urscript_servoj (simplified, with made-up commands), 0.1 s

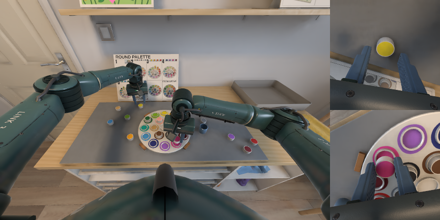R joints 69 26 -78 112 -106 99 -87, 376 -52 888, -1 0 -100, 17 99 0, 28. L joints 88 12 -104 42 -85 76 -140, 644 155 879, 9 3 -100, -18 98 1, 42. Torso joints 375. Base. Head 0 43. Camera 112 0 1308, 73 0 -68, 0 -100 0
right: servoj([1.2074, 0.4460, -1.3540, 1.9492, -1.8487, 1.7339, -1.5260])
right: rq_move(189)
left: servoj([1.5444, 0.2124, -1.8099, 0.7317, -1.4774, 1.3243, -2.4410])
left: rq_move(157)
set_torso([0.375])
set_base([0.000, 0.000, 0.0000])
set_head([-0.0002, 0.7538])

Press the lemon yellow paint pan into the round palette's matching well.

right: servoj([1.1977, 0.4475, -1.3633, 1.9483, -1.8612, 1.7239, -1.5277])
right: rq_move(255)
left: servoj([1.5335, 0.2080, -1.8115, 0.7226, -1.4800, 1.3151, -2.4439])
set_head([-0.0031, 0.7525])
